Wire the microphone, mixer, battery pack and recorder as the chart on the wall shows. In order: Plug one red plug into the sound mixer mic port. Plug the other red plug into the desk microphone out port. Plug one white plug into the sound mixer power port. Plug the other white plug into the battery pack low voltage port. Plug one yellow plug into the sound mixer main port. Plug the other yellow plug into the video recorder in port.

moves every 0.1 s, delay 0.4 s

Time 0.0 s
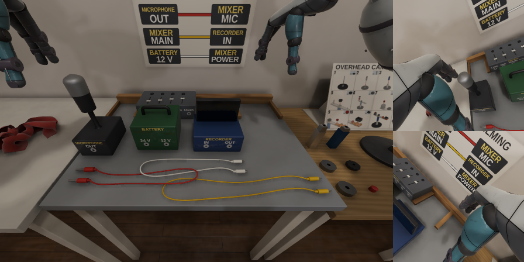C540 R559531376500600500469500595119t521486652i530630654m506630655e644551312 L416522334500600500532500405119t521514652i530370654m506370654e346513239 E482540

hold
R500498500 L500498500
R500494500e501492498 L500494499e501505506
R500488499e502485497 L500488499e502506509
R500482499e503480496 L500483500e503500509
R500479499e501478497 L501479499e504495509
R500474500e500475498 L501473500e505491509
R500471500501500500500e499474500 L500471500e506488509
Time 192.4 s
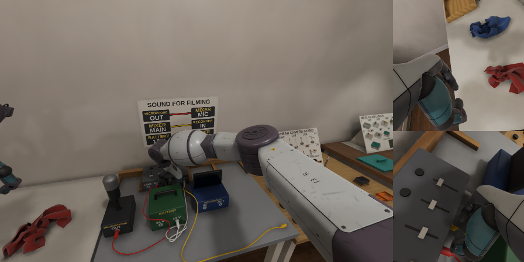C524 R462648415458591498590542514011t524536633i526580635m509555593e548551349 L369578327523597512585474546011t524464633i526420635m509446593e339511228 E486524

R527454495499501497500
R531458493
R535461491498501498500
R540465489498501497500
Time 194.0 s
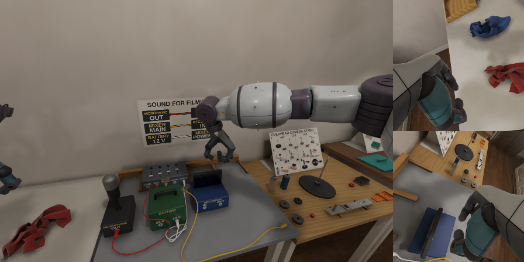C524 R526595395468595500595532505011t524536633i526580635m509555593e611517332 L369578327523597513585474546011t524464633i526420635m509446593e339511228 E486524

R547484483499502497500e535500472
R546483483499502497500e533499471
R543483483e531501471
R538485485500501498500e525502475
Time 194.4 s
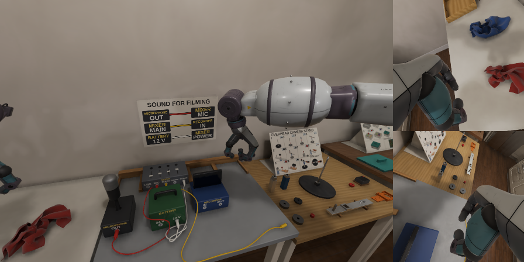C524 R547588387470595500595530501011t524536633i526580635m509555593e627517321 L369578326523597512585474546011t524464633i526420635m509446593e339511228 E486524

R532488487500501498500
R524490490
R517493493
R509496497500500499500
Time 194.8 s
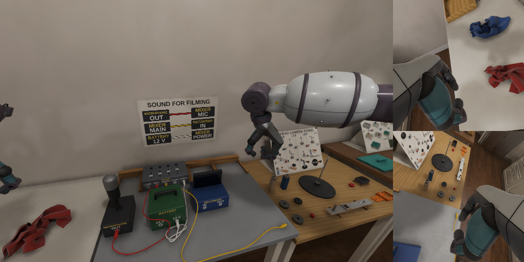C524 R565582380472596500596528499011t524536633i526580635m509555593e640518309 L369578327523597512585474546011t524464633i526420635m509446593e339511228 E486524

hold
hold
hold
hold
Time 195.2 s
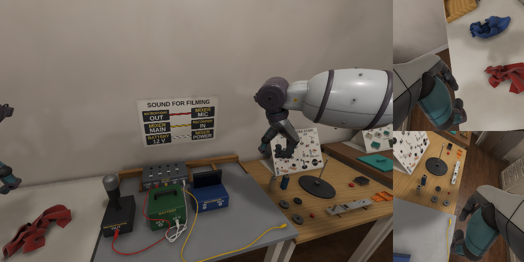C524 R573579377473596501596527498011t524536633i526580635m509555593e646520304 L369578327523597512585474546011t524464633i526420635m509446593e339511228 E486524

B499497500
B499494500
B498490500
B498487500
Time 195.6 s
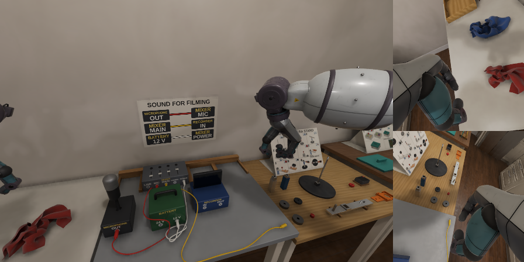C524 R573579377474597501596526498011t524536633i526580635m509555593e646519304 L369578327523597512585474546011t524464633i526420635m509446593e339511228 E486524

B497484500
B496481500
B496478500
B496475500
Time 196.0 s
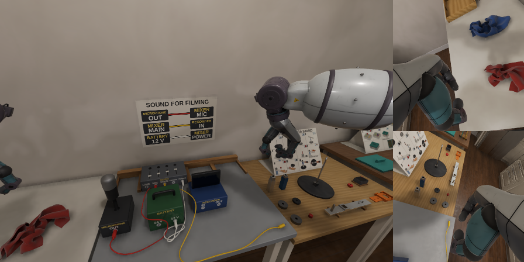C524 R573578377474597501597526498011t524536633i526580635m509555593e646519304 L369578327523597512585474546011t524464633i526420635m509446593e340511228 E486524

B495473500
B494471500
B494468500
B494466501
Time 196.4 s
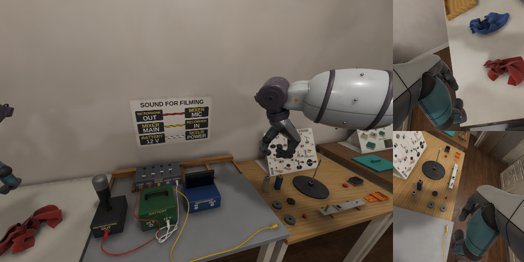C524 R573578377474597501597526498011t524536633i526580635m509555593e646519304 L369578327523597512585474546011t524464633i526420635m509446593e340511228 E486524

B493464501
B493463500
B493462500
B493461500
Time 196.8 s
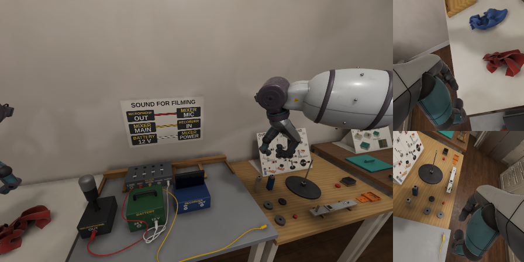C524 R573578377474597501597526498011t524536633i526580635m509555593e646519304 L369578327523597512585474546011t524464633i526420635m509446593e339511228 E486524

B492460500
B492460500
B492459500
B493459500
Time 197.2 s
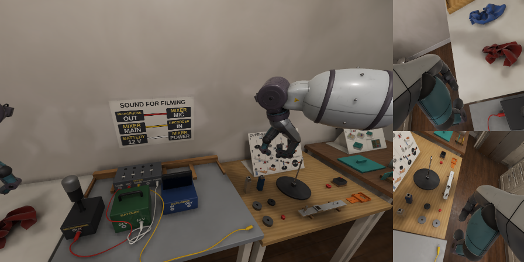C524 R573579377474597501596526498011t524536633i526580635m509555593e646519304 L369578327523597512585474546011t524464633i526420635m509446593e339511228 E486524

B493460500
B493461501
B493461501
B493462500
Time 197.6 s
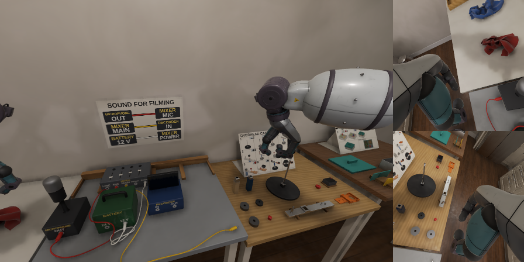C524 R573578377474597501596526498011t524536633i526580635m509555593e646519304 L369578327523597512585474546011t524464633i526420635m509446593e339511228 E486524

B493464500
B493466500
B494468500
B494470500
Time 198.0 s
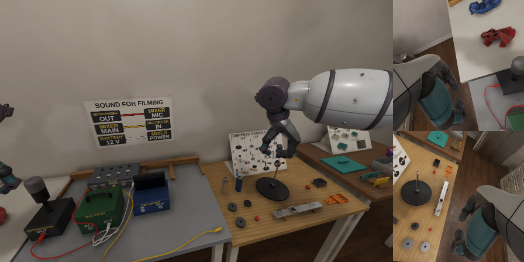C524 R573579377474597501596526498011t524536633i526580635m509555593e646519304 L369578327523597512585474546011t524464633i526420635m509446593e339511228 E486524

B495472500
B495475500
B496478500
B496480500
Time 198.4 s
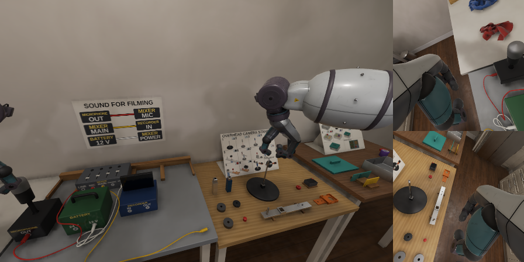C524 R573579377474596501596526498011t524536633i526580635m509555593e646519304 L369578327523597512585474546011t524464633i526420635m509446593e339511228 E486524

B497483500
B498486500
B498490500
B499493501
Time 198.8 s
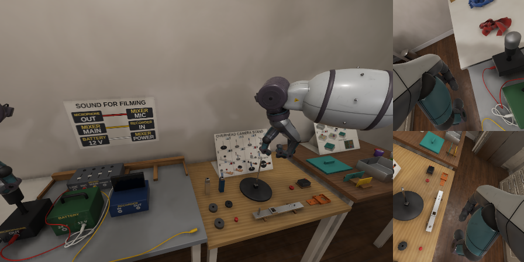C524 R573579377474596501596526498011t524536633i526580635m509555593e646519304 L369578327523597512585474546011t524464633i526420635m509446593e339511228 E486524

B499496500
hold
hold
hold
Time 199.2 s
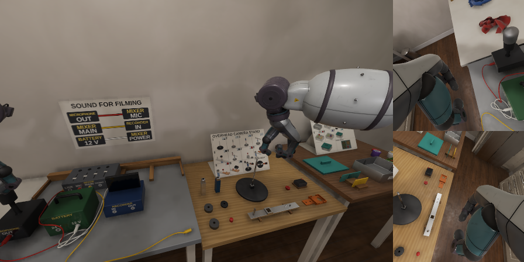C524 R573579377474596501596526498011t524536633i526580635m509555593e645519304 L369578327523597512585474546011t524464633i526420635m509446593e339511228 E486524

hold
hold
E502500
E519497
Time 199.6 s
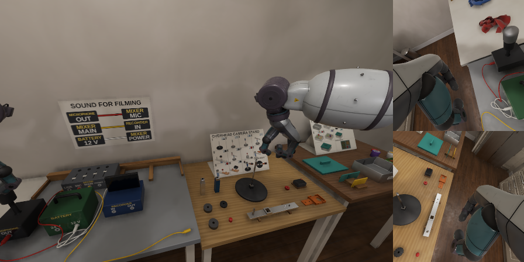C524 R573579377474597501596526498011t524536633i526580635m509555593e646519304 L369578327523597512585474546011t524464633i526420635m509446593e339511228 E486524

E548492
E583487
E609483
E619481
E609482
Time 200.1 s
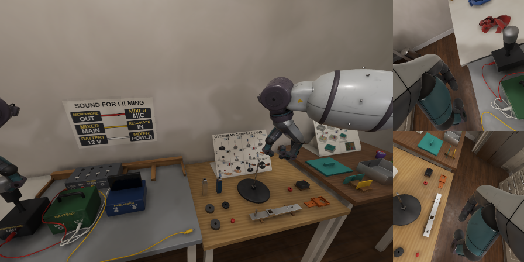C524 R582579372474597502596526492011t524536633i526580635m509555593e650520294 L375578335524597511588474541011t524464633i526420635m509446593e339511238 E490524

E582487
hold
hold
hold
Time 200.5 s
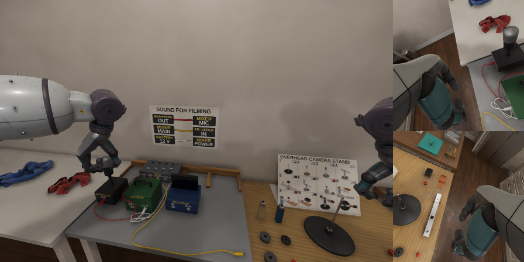C519 R637580320478597514582526450011t524536633i526580635m509555593e663521219 L435580379526597499597474497011t524464633i526420635m509446593e360512309 E517519

hold
hold
hold
hold
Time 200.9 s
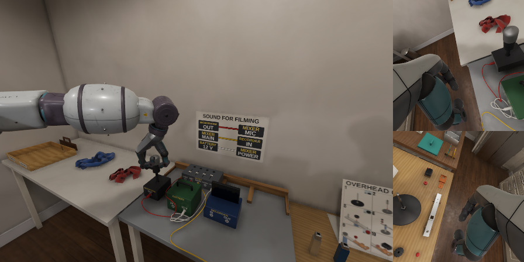C518 R649581296480597517573526437011t524536633i526580635m509555593e659522193 L460580388525597495595474482011t524464633i526420635m509446593e375513331 E526518

L509506496500504501500
L518512491501508502500
L529518487502512502500
L535521484502514503500e523494514
L540525480502517503500e528493516
L543527479502518503500e531492517
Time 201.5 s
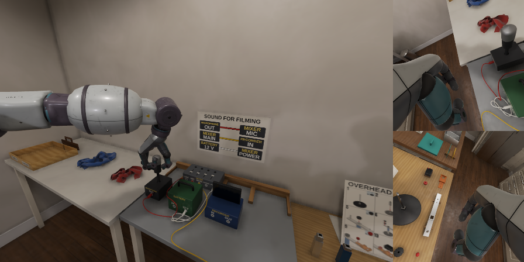C518 R650581296480597517573526437011t524536633i526580635m509555593e659522193 L464583386524597494594475476011t524464633i526420635m509446593e377512333 E526518

L544528479503518502500e535494518
L544528479503518502500
L544529478502518502500
L544529479502517502500
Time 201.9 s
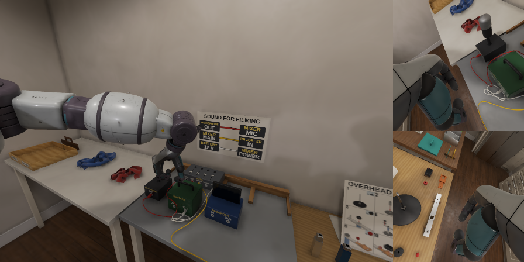C518 R649581296480597517573526437011t524536633i526580635m509555593e659522193 L480593378517598492587481454011t524464633i526420635m509446593e389509339 E526518

L544528480502517502500e546501517
L545528480502517502500e548502516
L545528479502517501500e549504514
L545527479502516501500
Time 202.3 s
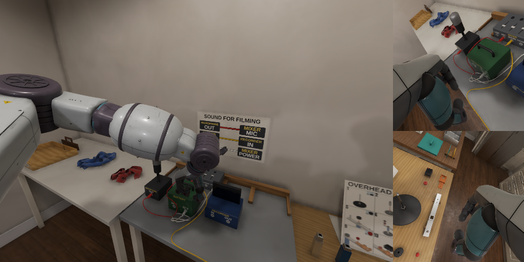C518 R650581296480597517573526437011t524536633i526580635m509555593e659522193 L498605370511599492572487432011t524464633i526420635m509446593e406509348 E526518

L544528479502516501500
L544528479503517501500
L545527479503518501500e551510506
L545526479502518500500e548512504
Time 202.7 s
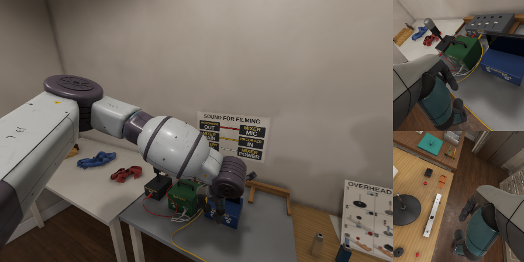C518 R649581296480597517573526437011t524536633i526580635m509555593e659522193 L517617361506600493554491416011t524464633i526420635m509446593e428511354 E526518

L545524478502518500500e546512502
L544525477502518500500e547516500
L546522478502519499500e545512497
L545525478502519499500
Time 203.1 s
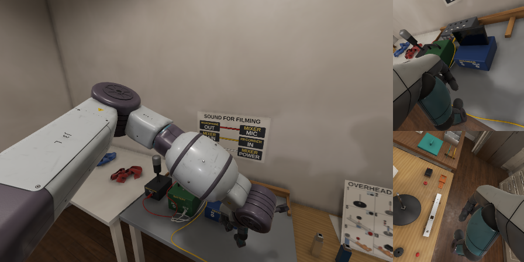C518 R650581296481597517573526437011t524536633i526580635m509555593e659521193 L536628352502600495531495405011t524464633i526420635m509446593e450515357 E526518

L543525479502519499500
L538528480502517499500
L530528485501513499500e525525498
L521527490501509499500e512536502
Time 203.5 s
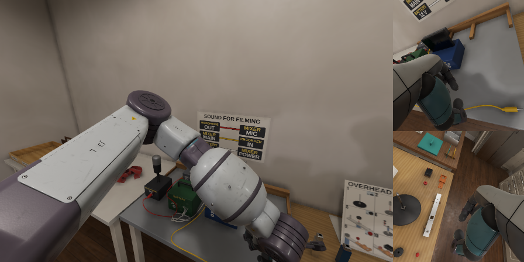C518 R650581296480597517573526437011t524536633i526580635m509555593e659522193 L555639343500600498505498400011t524464633i526420635m509446593e469522356 E526518

L510525496e502535504
L502520500
L500511501500500499500
hold
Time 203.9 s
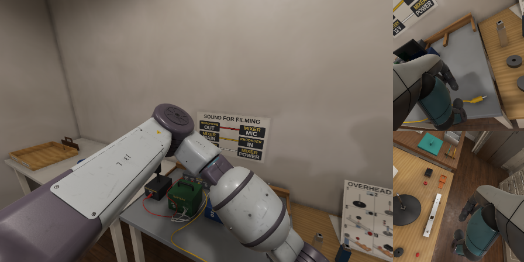C518 R649581296480597517573526437011t524536633i526580635m509555593e658522193 L568650336499600500484500401011t524464633i526420635m509446593e481533355 E526518

hold
L500500501
L500501501
L501504501e499508501
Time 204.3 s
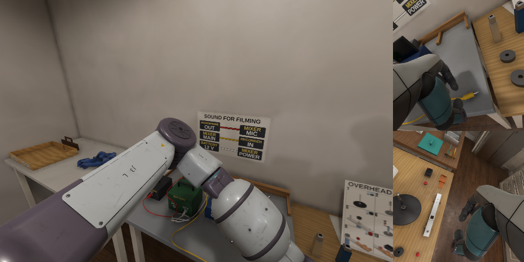C518 R650581296480597517573526437011t524536633i526580635m509555593e659522193 L569656336500600500483500401011t524464633i526420635m509446593e482539356 E526518

L503507501500499500500e498515502
L505508501500498500500e499521501
L505508501e498519501
L503510500
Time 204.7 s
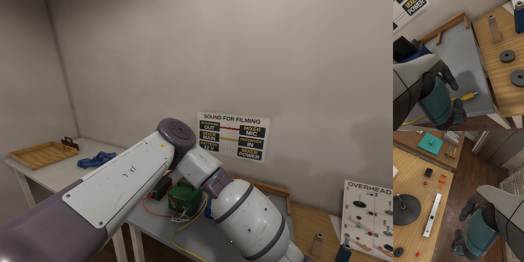C518 R650581296480597517573526437011t524536633i526580635m509555593e659522193 L569656336500600500484500401011t524464633i526420635m509446593e481540356 E526518

L500512499
L500509500
L500508500
L500506500
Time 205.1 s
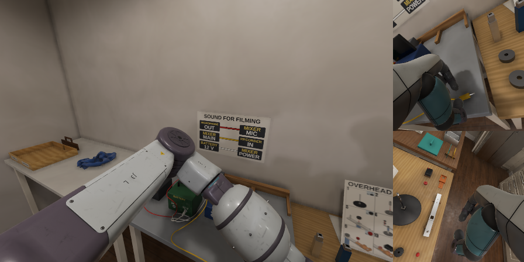C518 R650581296480597517573526437011t524536633i526580635m509555593e659522193 L571660336499600500485500401011t524464633i526420635m509446593e481547356 E526518

L500505500
L500503500
hold
hold
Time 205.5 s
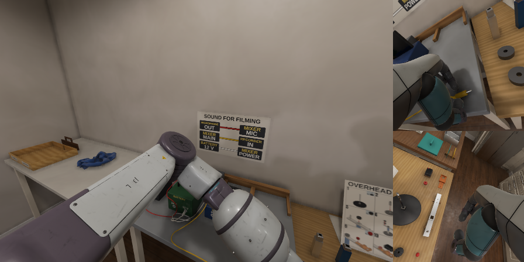C518 R650581296480597517573526437011t524536633i526580635m509555593e659522193 L571664336500600500485500401011t524464633i526420635m509446593e482550356 E526518

L500502500
L500503500
hold
hold
L500500499
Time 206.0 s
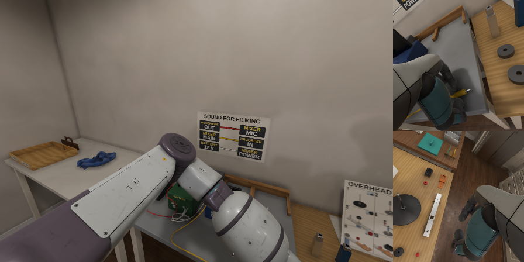C518 R650581296480597517573526437011t524536633i526580635m509555593e659522193 L571665336500600500485500401011t524464633i526420635m509446593e482550356 E526518

L500498499
L500497500i500500501
hold
hold
hold
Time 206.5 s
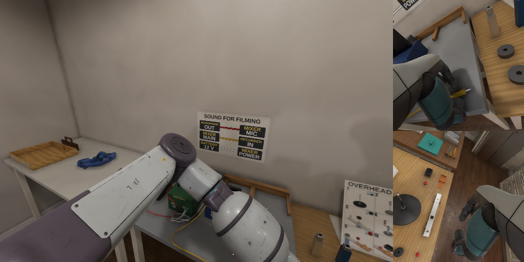C518 R650581296480597517573526437011t524536633i526580635m509555593e659522193 L571665336500600500485500401011t524464633i526420635m509446593e482550356 E526518

Lt500499500i500502500
Lt500496500i501505500
Li501505500
Lt500496500i501505500
Li500505500
Lt500498500i500505500
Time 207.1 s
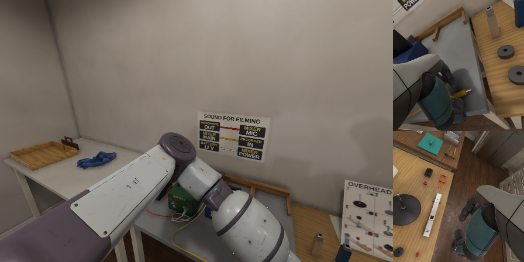C518 R649581296480597517573526437011t524536633i526580635m509555593e659522193 L571664336500600500485500401010t524463633i526421636m509446593e481550356 E526518

Lt500497500i500505500
Lt500496500i501505500
Lt500496500i501505500
Lt500500499i500502498
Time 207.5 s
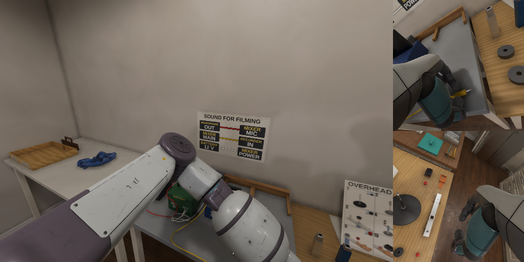C518 R650581296480597517573526437011t524536633i526580635m509555593e659522193 L571664336500600500485500401002t524459633i527428636m509446593e481550356 E526518

Lt501498498i501503497m500500498
Lt501496497i501505496m500501496
hold
Lm500500496
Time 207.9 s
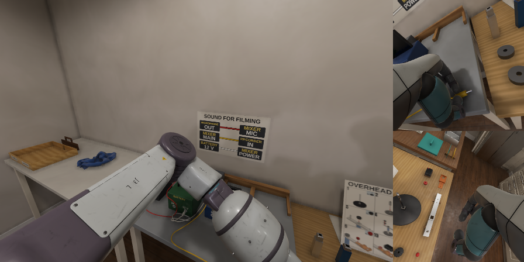C518 R650581296480597517573526437011t524536633i526580635m509555593e659522193 L571664336500600500485500401000t524457634i527431637m509446593e481550356 E526518

Lm500500496
Lm500500496
Lm500500496
R499501501 L500499500t500494498i501507497m500500496
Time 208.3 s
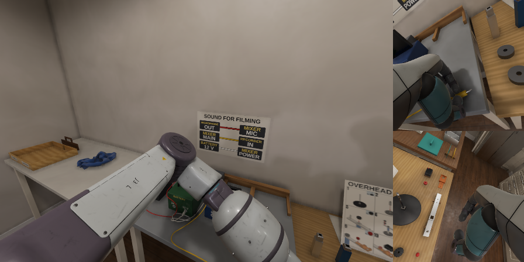C518 R649581296480597517573526437011t524536633i526580635m509555593e659522193 L571664336500600500485500401000t525457633i528431636m509446589e481550356 E526518

R493504506499504501500 L499490501500499500500t501489495i502511494
R486508512498508502500 L497482503499497500500t502485493i503514491m500499497
R479512519497511502500 L491482508498493500500i503515491
R474516525497514503500 L484490515496488500500t502484493m500499498
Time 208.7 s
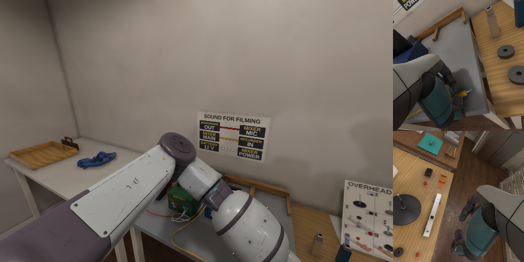C518 R649581296480597517573526437011t524536633i526580635m509555593e659522193 L571664336500600500485500401000t525457633i527431636m509446584e481550356 E526518

R469519529497517504500e494494545 L480495520495484500500m500499498
R468519530497518505500e493496544 L479498521495482500500
R467519530497518505500e492499544 L477500521495482500500
R468520529497518506500e491504543 L476500521495482500500
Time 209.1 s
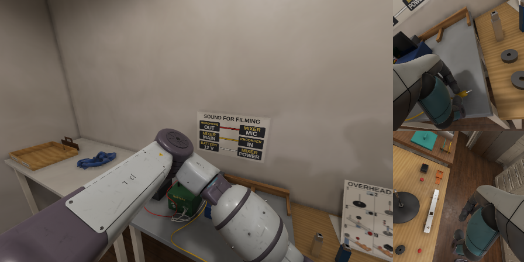C518 R643585302480597517564526427011t524536633i526580635m509555593e658520205 L568658338500600498493498400000t525457633i528431636m509445580e476546358 E526518

R467519530498519506500e491505539 L475499523495482499500
R468520530498519506500e490507538 L472502525495482499500
R468517531499518506500 L471499529496482499500
R469516532499518505500 L469498530496482499500
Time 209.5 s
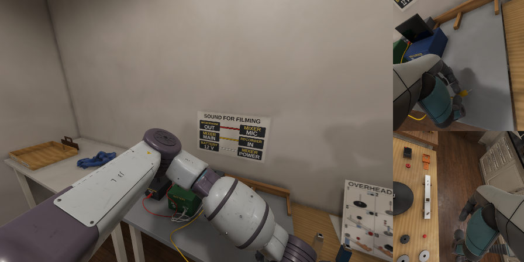C518 R629593314478596518541526412011t524536633i526580635m509555593e654520224 L559657347502600491518490402000t525456633i529431636m509444579e467548359 E526518

R470518531499518506500 L466500531496482498500
R470516532499518506500 L466497533496482498500
R470515532499519506500e488509528 L467496531496482498500
R471514533500519506500 L469495529496482498500e470497499
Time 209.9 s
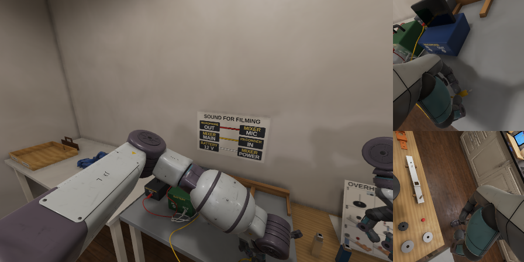C518 R616601327476595521513525404011t524536633i526580635m509555593e650523240 L547657357507599485543483411000t525456633i529431636m509444579e453550361 E526518

R472514533500519506500 L470495526496482498500
R473514533500518506500 L472493525497482498500
R473514533501518506500 L473494523497482499500
R473513534501518506500 L474494521496482498500
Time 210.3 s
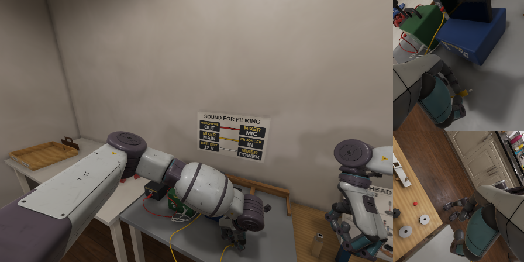C518 R603608341476594525484522404011t524536633i526580635m509555593e645528253 L533656370515597482564477427000t525456633i529431636m509444579e438550361 E526518

R472512534501519506500 L476495520496482498500
R472513533502519506500 L478497520497484498500
R473513533503519506500e491512514 L483503520498487498500
R473513532503518507500 L489510518498490499500
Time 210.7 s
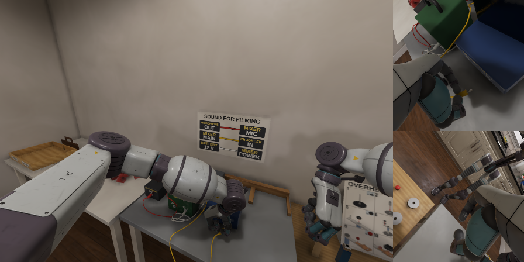C518 R591613356476592531457519412011t524536633i526580635m509555593e639534263 L522653380523596482580471448000t525456633i529431636m509444579e427550360 E526518

R473513532503518507500 L497514514499494499500t501484492i501517490e504505501
R473514532503518507500 L502514510
R473513531504519506500 L503508505
R472512530505518506500
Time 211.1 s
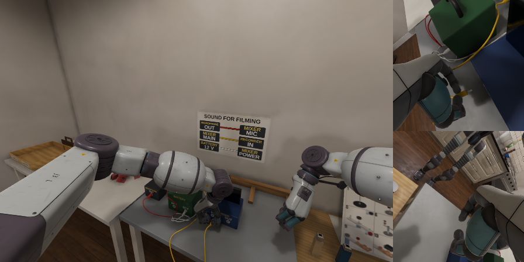C518 R579619370478590538433515427011t524536633i526580635m509555593e634540270 L514653389530594484589466468000t525456633i529431637m509444579e422552359 E526518

R471512529506518507500
R471513530506518507500
R471515530507518506500e491511509
R472516530507518505500
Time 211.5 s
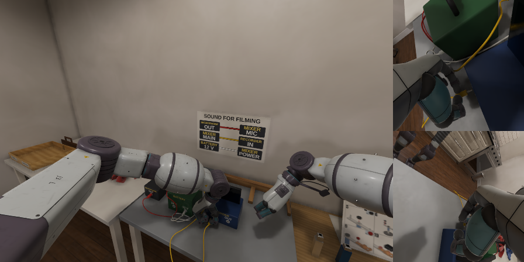C518 R567624383482587546415510448011t524536633i526580635m509555593e630546275 L514657392531594484589466471000t525456633i530432637m509444579e424552359 E526518

R472518528507517505500
R474521525507516504500 L500501500
R481523519506512503500
R489525512505507502500
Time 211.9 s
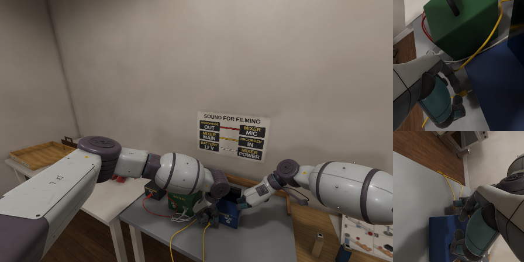C518 R556629395486583554405505469011t524536633i526580635m509555593e627550279 L514657392531594485589466471000t525456633i530432637m509444579e424553359 E526518

R496525505
R501518502 L500500500
R502509500
hold
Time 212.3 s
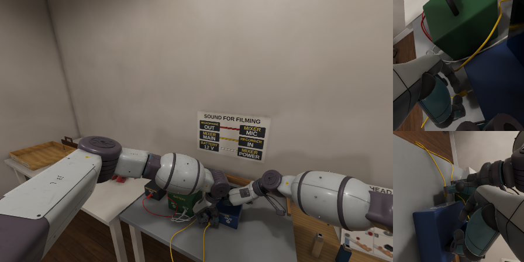C518 R545639407495578562400500492011t524536633i526580635m509555593e620557285 L514658392531594485589466471000t525456633i530432637m509444579e424553359 E526518

R502508500500500499500t500502499i500498500m500500499
Rt501504498i501496499m500499496
Rt501505498i501494499
R502507499m500500496
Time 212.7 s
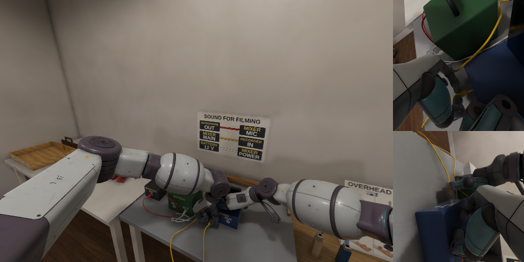C518 R544644409495576564400499494011t524536633i526580635m509555593e619561285 L514658393531594485589466471000t525456633i530432637m509444579e424553359 E526518

Rm500500496 L501500501
Rt500496502i500502502m500500504
Ri499503502 L502500501
hold
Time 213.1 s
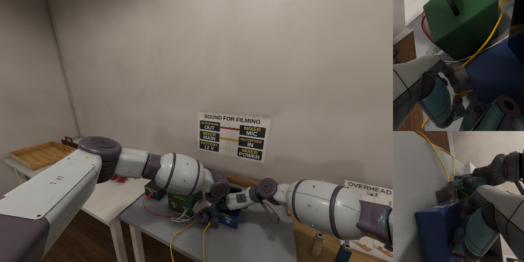C518 R544644409495577564400499494005t524540631i526579634m509554589e619561285 L514658392531594485589466471000t525456633i530432637m509444579e424553359 E526518

Rt500497501
Ri500501502
R502508499 L499500503
R502509499t500498501 L498499506
